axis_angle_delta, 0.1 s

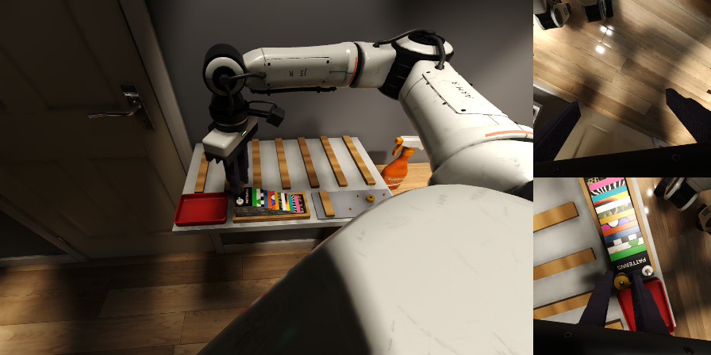R 435 -226 80, 0 0 -100, -44 90 0, 28. L 405 245 254, 0 0 -100, 0 100 0, 128. Base. Head -40 46. Camera 131 -52 457, 53 -45 -72, -65 -76 0

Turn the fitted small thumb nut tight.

right position: 0.0 0.0 0.0; rotation: 0.02 0.04 -1.00 0.2; gripper: 0.9
